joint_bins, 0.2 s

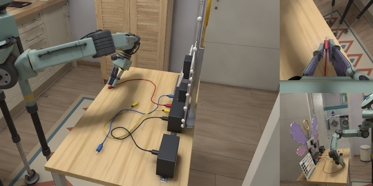R joints -37 102 -115 73 129 -101 30, 391 444 27, -18 -56 -81, -95 30 1, 13. Torso joints 616. Base. Camera 1003 -451 675, -37 74 -55, 89 45 1

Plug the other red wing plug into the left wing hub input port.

128 128 128 128 128 128 128 0 128 128 128 128
